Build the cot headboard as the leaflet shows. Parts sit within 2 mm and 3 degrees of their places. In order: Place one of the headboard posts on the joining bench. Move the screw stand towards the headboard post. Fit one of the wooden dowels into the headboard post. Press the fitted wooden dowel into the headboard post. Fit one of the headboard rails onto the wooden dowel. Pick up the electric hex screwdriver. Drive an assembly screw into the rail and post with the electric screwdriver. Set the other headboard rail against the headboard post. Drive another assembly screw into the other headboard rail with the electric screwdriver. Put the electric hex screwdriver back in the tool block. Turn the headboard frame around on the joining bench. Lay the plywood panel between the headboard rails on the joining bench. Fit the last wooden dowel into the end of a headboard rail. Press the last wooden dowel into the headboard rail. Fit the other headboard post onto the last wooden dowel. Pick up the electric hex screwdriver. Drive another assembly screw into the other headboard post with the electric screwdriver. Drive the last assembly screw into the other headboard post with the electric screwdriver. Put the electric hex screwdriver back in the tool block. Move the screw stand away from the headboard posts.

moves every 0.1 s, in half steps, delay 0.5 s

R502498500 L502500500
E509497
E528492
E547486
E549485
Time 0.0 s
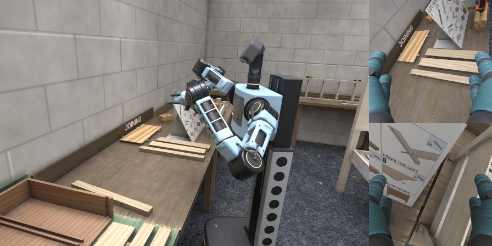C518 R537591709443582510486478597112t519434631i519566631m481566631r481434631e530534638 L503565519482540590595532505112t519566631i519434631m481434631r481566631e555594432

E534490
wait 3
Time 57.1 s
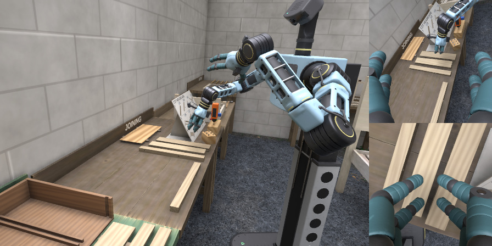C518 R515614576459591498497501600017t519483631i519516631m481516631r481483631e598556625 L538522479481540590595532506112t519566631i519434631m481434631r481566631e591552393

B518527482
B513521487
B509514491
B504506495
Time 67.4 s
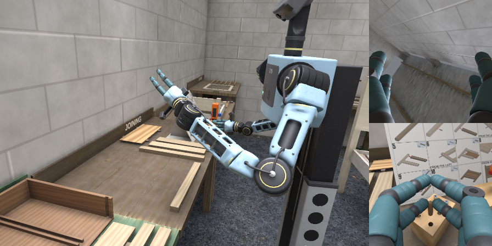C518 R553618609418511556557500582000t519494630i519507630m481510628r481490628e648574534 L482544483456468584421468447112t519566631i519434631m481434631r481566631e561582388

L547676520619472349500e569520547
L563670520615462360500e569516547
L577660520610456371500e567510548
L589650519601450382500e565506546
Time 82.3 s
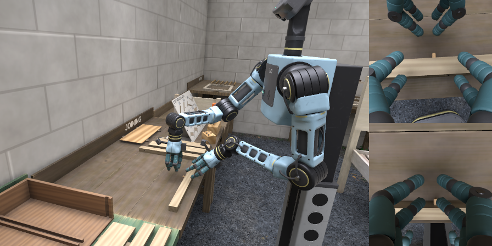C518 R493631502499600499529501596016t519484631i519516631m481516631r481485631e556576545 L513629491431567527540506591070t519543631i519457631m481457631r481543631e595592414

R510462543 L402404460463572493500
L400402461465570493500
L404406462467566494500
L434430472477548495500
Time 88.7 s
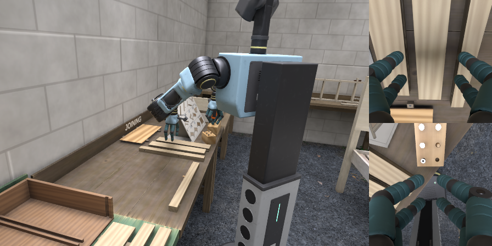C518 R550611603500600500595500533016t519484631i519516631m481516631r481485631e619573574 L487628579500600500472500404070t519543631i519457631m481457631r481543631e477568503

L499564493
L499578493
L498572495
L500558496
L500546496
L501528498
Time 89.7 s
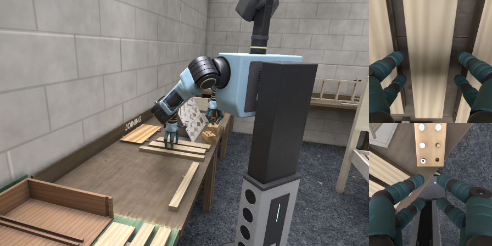C518 R550611603500600500595500533016t519484631i519516631m481516631r481485631e619573574 L487641579500600500472500404070t519543631i519457631m481457631r481543631e480571504

hold
L501500498t500488500i500512500m500513500r500488500
L502500501i500512500
L504502502t500489500r500489500
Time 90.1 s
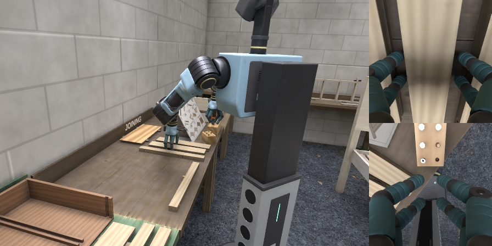C518 R550611603500600500595500533016t519484631i519516631m481516631r481485631e619573574 L487645579500600500472500404070t519543631i519458631m481457631r481543631e482572504

L503504504t500490498i500516497m500517497r500484497
Lt500472492i500542485m500542485r500459485
Lt500458481i500559464m500559464r500441464
Lt500457480i500560462m500560461r500441462
Lt500459481r500442463
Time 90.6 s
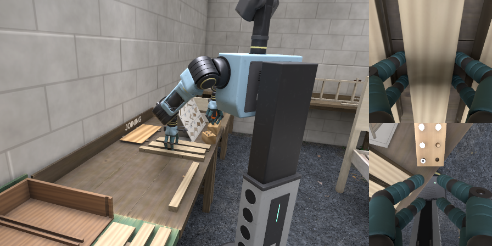C518 R550611603500600500595500533016t519484631i519516631m481516631r481485631e619573574 L487645579500600500472500404056t519536631i519463631m481463631r481536631e482572505

L501486498
L501464498
L501440498
L501426498
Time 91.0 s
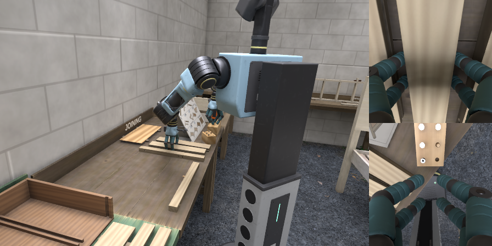C518 R550611603500600500595500533016t519484631i519516631m481516631r481485631e619573574 L487646580500600500472500404052t519533630i519465631m481465631r481533631e483571505

L499434497
L501454498
hold
hold
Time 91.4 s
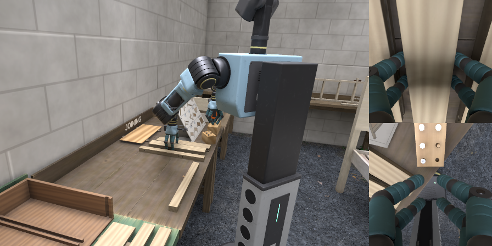C518 R550611603500600500595500533016t519484631i519516631m481516631r481485631e619573574 L487643580500600500472500404052t519533630i519465631m481465631r481533631e482571505

hold
hold
R514516457499494506500t500494500i500505500m500505500r500494500 L495488484500482500500
R526534418497490514500t500482500i500517500m500517500r500482500 L492478468500462500500
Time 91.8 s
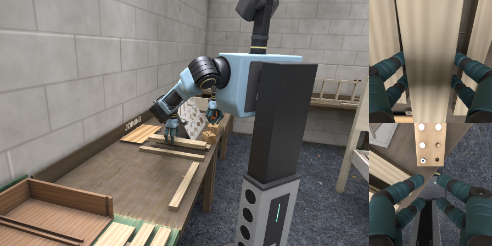C518 R550611603500600500595500533016t519484631i519516631m481516631r481485631e619573574 L487633580500600500472500404052t519533630i519465631m481465631r481533631e479569504

R534548387495486518500t500473500i500526500m500526500r500473500 L489470458500448500500
R536550374496484520500 L487466452500442500500e476504460
R530550369495484522500 L487468452501440498500
R522548366497482523500 L484468453501440498500
R512546363499482522500m500503500e572516439 L486470454499440497500
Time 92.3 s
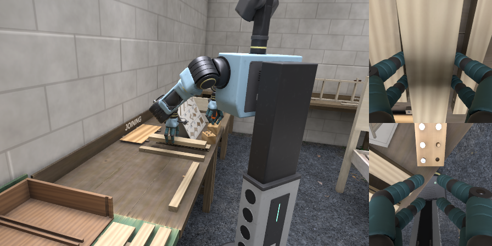C518 R551611602499600500594501533017t519484631i519517631m481517631r481484631e620574573 L487633580500600500474500403052t519533630i519465631m481465631r481533631e478570503

R504542361504482522500e564512441 L484470453498440499500
R496538359506484523500e550510441 L486470454498438499500
R489534360507482524500e540512440 L486474454500438500500
R478528361512480525500e523514440 L486476454500438500500
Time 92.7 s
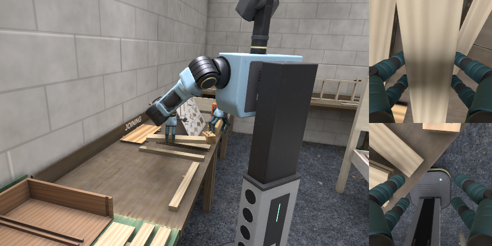C518 R556619583488599498591512541066t519458632i519540632m481540631r481459631e634580564 L485628573500600500504500400052t519533630i519465631m481465631r481533631e475571496

R468526362516478525500e510518439 L486478454500440500500
R457522365521476525500e496520441 L486480454500440500500
R448518369527474526500e482524440 L487484452500440500500
R438514375531470526500e471526441 L485486451500440500500
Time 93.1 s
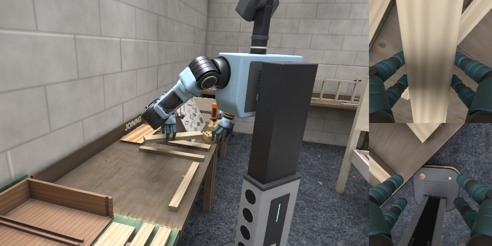C518 R556627562476597498584522550069t519457631i519542631m481543631r481457631e645582553 L483624565500600500538500407052t519533630i519465631m481465631r481533631e472572489

R430510378535468528500e458526443 L486488454500440500500
R422508383539466528500e448524445 L486490454500440500500
R418506387542464527500e440522447 L486492454498438499500
R415504393544464528500e434520450 L486494454500438500500
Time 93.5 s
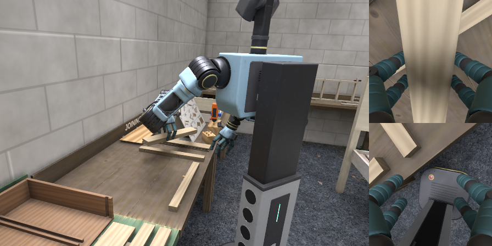C518 R551632540464593502574528561069t519457631i519542631m481543631r481457631e647585544 L480620558500600501567500426052t519533630i519465631m481465631r481533631e471573482

R414504394545464526500e427516454 L489498453500440500500
R413504396547464527500e424512456 L489500453500440500500
R417504401543466526500e423508458 L489502453500440500500
R440502429532474520500 L488506455500440500500
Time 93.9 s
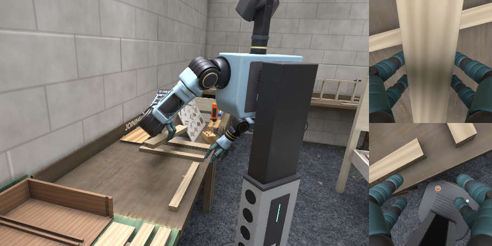C518 R538634518448584513557523579069t519457631i519542631m481543631r481457631e639590532 L478618550500600501590500456052t519533630i519465631m481465631r481533631e471575473

L488508455500440500500
R489500487 L488510455500440500500
R499502497 L488512455500440500500
L488514455499440502500
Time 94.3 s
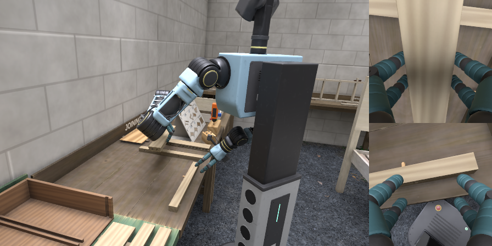C518 R525634503435573520540510591069t519457631i519542631m481543631r481457631e630592526 L475618543500600501599500485052t519533630i519465631m481465631r481533631e472576468

L489518453499438502500
L489520453499438502500
L489522453500440500500
L488524455500440500500
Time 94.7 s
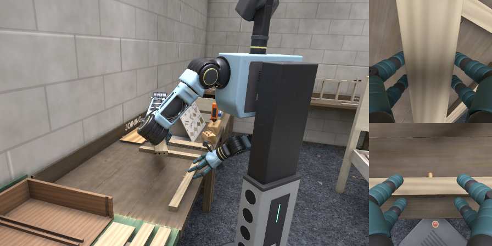C518 R517634494427564522529500596069t519457631i519542631m481543631r481457631e623593522 L473620536500600501598500519052t519533630i519465631m481465631r481533631e474577460

L488526455500440500500e529504459
L488526455499440502500
L488528455499440502500
L488530455499440502500
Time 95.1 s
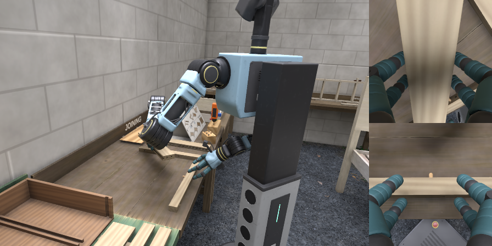C518 R517635494427564522529500596069t519457631i519542631m481543631r481457631e623593522 L470623528500600500583500555052t519533630i519465631m481465631r481533631e479579451

L487536457499442502500
L491550466499454502500t500460482i500560461m500560460
L495562475499470502500
L499550486499484502500
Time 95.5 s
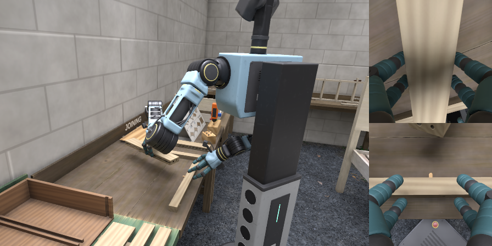C518 R517635494427564522529500596069t519457631i519542631m481543631r481457631e623593522 L468628520500600500560499580052t519533630i519465631m481465631r481533631e484580445

L501528494
hold
hold
hold
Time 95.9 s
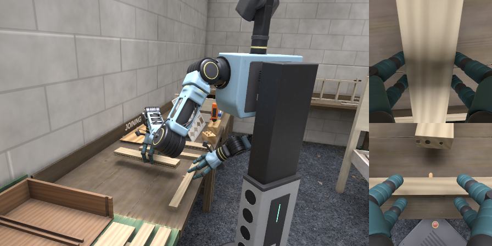C518 R517635494427564522529500596069t519457631i519542631m481543631r481457631e623593522 L466633514500600500536500593052t519533630i519465631m481465631r481533631e490581442

L503498499502500501500
hold
hold
hold
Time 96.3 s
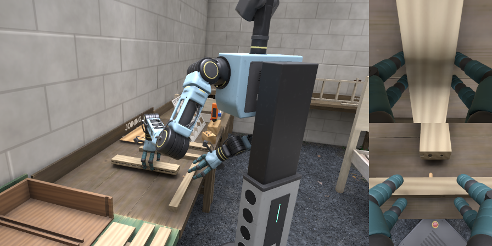C518 R517635494427564522529500596069t519457631i519542631m481543631r481457631e623593522 L465640513500600500529500596052t519533630i519465631m481465631r481533631e492582441

hold
hold
R504500502 L502496501
hold
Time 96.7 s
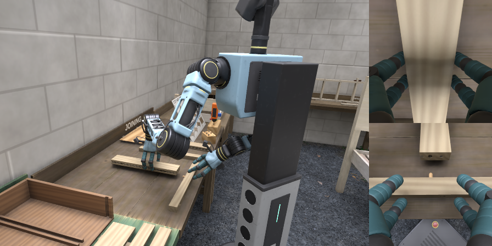C518 R517635494427564522529500596069t519457631i519542631m481543631r481457631e623593522 L466640513500600500529500596052t519533630i519465631m481465631r481533631e492582441

hold
hold
L502498501
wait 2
R501514503 L507510499
R498528504 L513522498
R494538506 L518528496
R493538505 L521524495e508500493
R492530502 L523516494e507498490
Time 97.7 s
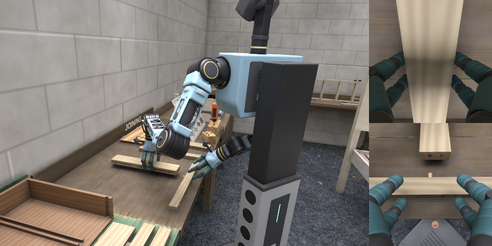C518 R518635494427564522529500596069t519457631i519542631m481543631r481457631e623593522 L465640513500600500529500596052t519533630i519465631m481465631r481533631e492582441

R494520503 L523510494
R496510503 L519504494
hold
hold
